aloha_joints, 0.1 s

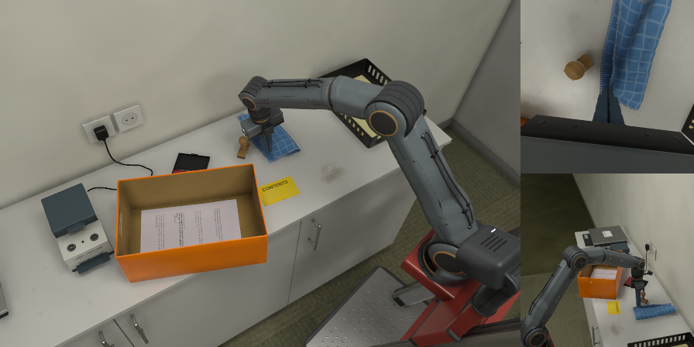R joints -9 35 84 -10 65 28, 716 58 37, -3 -16 -99, -25 -95 17, 2. Torso joints 532. Camera 46 759 1174, 43 -43 -80, -70 -72 1
[-0.155, 0.610, 1.465, -0.174, 1.132, 0.494, 0.01, 0.532]

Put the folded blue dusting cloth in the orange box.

[-0.184, 0.635, 1.452, -0.213, 1.137, 0.542, 0.03, 0.532]
